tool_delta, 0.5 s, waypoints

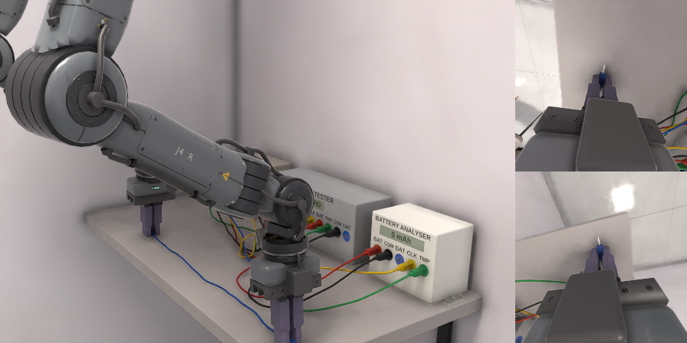R 49 461 808, 5 100 -8, -86 0 -51, 11. L -234 461 1266, -5 99 9, 85 0 53, 10. Base. Camera 476, 0 25 97, 100 -1 0

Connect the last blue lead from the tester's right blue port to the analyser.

R495500475500500500489 L490500473500500500490 B500500500
